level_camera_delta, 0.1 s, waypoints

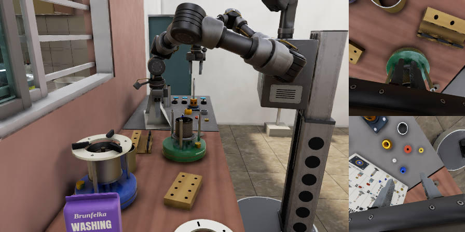R 133 230 1573, 0 100 0, 86 0 -51, 56. L -72 334 1036, 1 100 0, -9 0 100, 14. Base. Camera 542, 0 31 95, 100 0 0

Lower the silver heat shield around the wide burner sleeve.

R500500500500500500500 L439532477500510501500 B500500500
